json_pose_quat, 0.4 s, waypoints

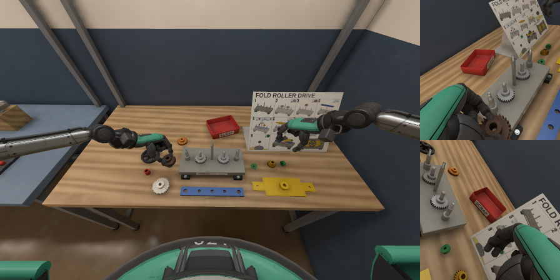R 434 -296 197, -1 0 -100, 82 58 -1, 46, tips 15 16 124, 24 77 126, 6 77 125, -10 40 66, -22 39 60. L 401 167 155, -22 -35 -91, -84 54 0, 12, tips 15 -27 124, 15 -64 125, 7 -45 62, -10 -43 56, -22 -42 51. Base. Head 0 47. Camera 90 0 605, 66 0 -75, 0 -100 0
{"right": {"position": [0.434, -0.296, 0.197], "rotation": [0.002, -0.461, -0.887, 0.003], "gripper": 0.046, "thumb": [0.015, 0.016, 0.124], "index": [0.024, 0.077, 0.126], "middle": [0.006, 0.077, 0.125], "ring": [-0.010, 0.040, 0.066], "little": [-0.022, 0.039, 0.060]}, "left": {"position": [0.401, 0.167, 0.155], "rotation": [0.187, 0.469, -0.857, 0.104], "gripper": 0.012, "thumb": [0.015, -0.027, 0.124], "index": [0.015, -0.064, 0.125], "middle": [0.007, -0.045, 0.062], "ring": [-0.010, -0.043, 0.056], "little": [-0.022, -0.042, 0.051]}, "base": [0.000, 0.000, 0.000], "head": [0.001, 0.821]}

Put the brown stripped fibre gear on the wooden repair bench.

{"right": {"little": [-0.021, 0.039, 0.060]}, "left": {"position": [0.349, 0.304, 0.076], "rotation": [0.184, 0.466, -0.859, 0.107], "gripper": 0.000, "thumb": [0.016, -0.043, 0.120], "index": [0.018, -0.048, 0.120], "ring": [-0.011, -0.042, 0.056], "little": [-0.021, -0.041, 0.052]}, "head": [0.001, 0.819]}
